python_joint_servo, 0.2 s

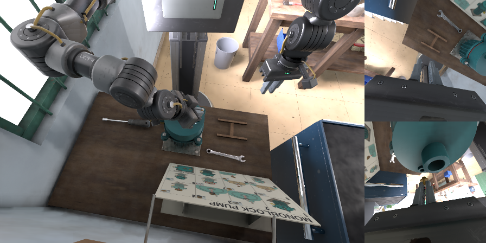R joints 90 18 -90 91 -59 30 50, 476 23 244, -35 57 -74, -86 -52 0, 5. L joints 126 38 -120 133 -67 17 8, 406 258 281, 0 0 -100, 12 -99 0, 18. Torso joints 783. Base. Camera 770 -37 758, -45 1 -89, -1 100 1
right.servo_j([1.565, 0.313, -1.573, 1.588, -1.026, 0.517, 0.876])
right.gripper.move(0.005)
left.servo_j([2.205, 0.668, -2.087, 2.325, -1.164, 0.289, 0.142])
left.gripper.move(0.018)
torso.move(0.783)
base.move(0.000, 0.000, 0.000)

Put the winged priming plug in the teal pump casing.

right.servo_j([1.560, 0.309, -1.576, 1.583, -1.024, 0.513, 0.872])
right.gripper.move(0.000)
